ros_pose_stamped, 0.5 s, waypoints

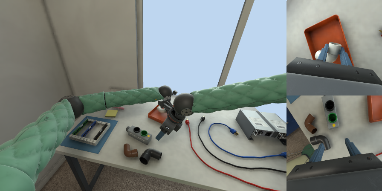R 595 -10 121, 15 36 -92, 91 -40 -1, 68. L 897 -42 42, 43 -14 -89, -80 -51 -31, 36. Camera 154 13 573, 86 13 -49, 15 -99 0
right_pose: {position: {x: 0.5953, y: -0.0098, z: 0.1211}, orientation: {x: -0.822, y: -0.534, z: -0.165, w: 0.111}}
right_gripper: {position: 0.0677}
left_pose: {position: {x: 0.8966, y: -0.0424, z: 0.0421}, orientation: {x: -0.838, y: 0.494, z: -0.226, w: 0.052}}
left_gripper: {position: 0.0357}

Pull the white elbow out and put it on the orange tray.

right_pose: {position: {x: 0.5707, y: -0.0548, z: 0.1408}, orientation: {x: -0.822, y: -0.535, z: -0.162, w: 0.111}}
left_pose: {position: {x: 0.8965, y: -0.0426, z: 0.0318}, orientation: {x: -0.838, y: 0.494, z: -0.226, w: 0.052}}
left_gripper: {position: 0.0261}
